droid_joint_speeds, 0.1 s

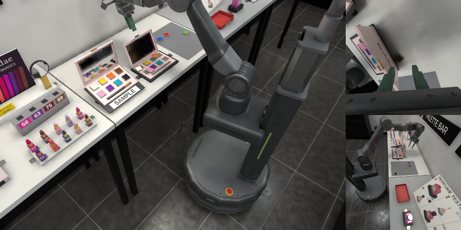R joints -3 50 38 1 112 -55, 650 -35 1002, -33 0 -95, 80 -54 -27, 37. Torso joints 353. Camera -49 921 1708, 28 -58 -77, -89 -45 1

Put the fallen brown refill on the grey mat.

[-0.01, 0.22, 0.04, -0.12, -0.08, 0.62, 0.66, 0.000]
